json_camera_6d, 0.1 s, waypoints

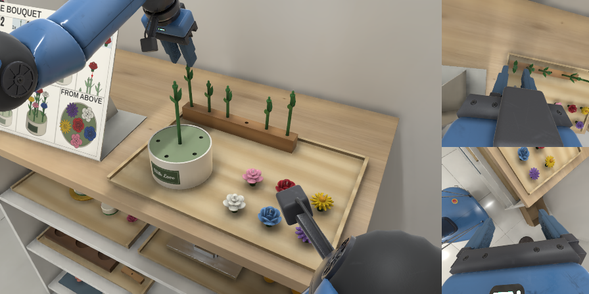R 113 171 411, 7 39 92, 79 -59 19, 94. L -83 -199 820, 20 47 86, 89 28 -36, 31. Base. Camera 1375, -1 -78 -62
{"right": {"position": [0.113, 0.171, 0.411], "rotation": [-0.612, -0.711, 0.345, 0.788, -0.588, 0.186], "gripper": 0.094}, "left": {"position": [-0.083, -0.199, 0.820], "rotation": [0.411, -0.838, 0.360, 0.890, 0.282, -0.359], "gripper": 0.031}, "base": [0.000, 0.000, 0.000]}

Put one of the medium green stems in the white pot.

{"right": {"position": [0.113, 0.171, 0.412], "rotation": [-0.612, -0.711, 0.345, 0.788, -0.587, 0.186], "gripper": 0.094}, "left": {"position": [-0.082, -0.195, 0.828], "rotation": [0.412, -0.837, 0.360, 0.888, 0.282, -0.363], "gripper": 0.031}, "base": [0.000, 0.000, 0.000]}
